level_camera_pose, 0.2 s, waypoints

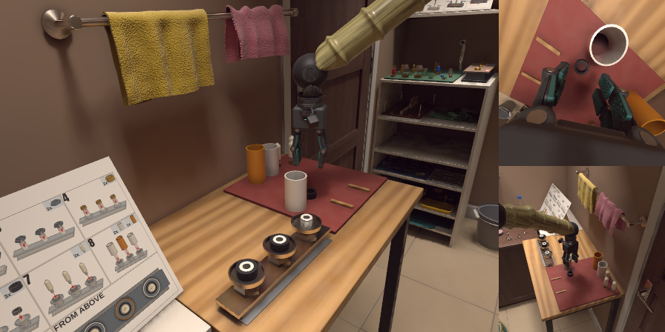R 144 354 821, 1 100 0, -93 1 36, 54. Camera 1315, -2 41 91, 100 6 0
R536589455501600500407501536054

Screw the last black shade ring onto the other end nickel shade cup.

R536599455501600500406501535054
